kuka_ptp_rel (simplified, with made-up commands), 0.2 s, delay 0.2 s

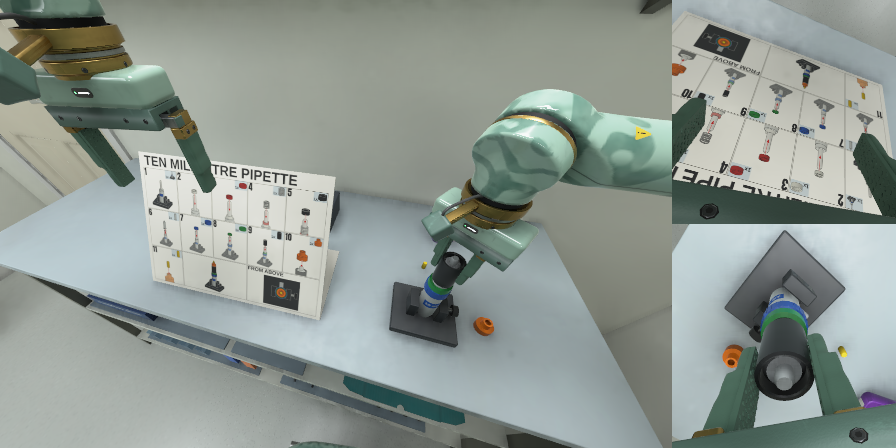R joints 115 43 -93 123 -114 109 -90, 415 -155 178, 0 0 -100, 71 70 0, 35. L joints 157 53 -119 113 164 -116 91, 414 261 320, 0 0 -100, 1 100 0, 110. Torso joints 248. Base. Camera 186 8 485, 71 7 -70, 10 -99 0

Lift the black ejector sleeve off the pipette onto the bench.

R: PTP_REL {A1 4.05, A2 -0.45, A3 1.34, A4 -2.20, A5 2.70, A6 3.57, A7 -2.96}
R: GRIP(24.8)
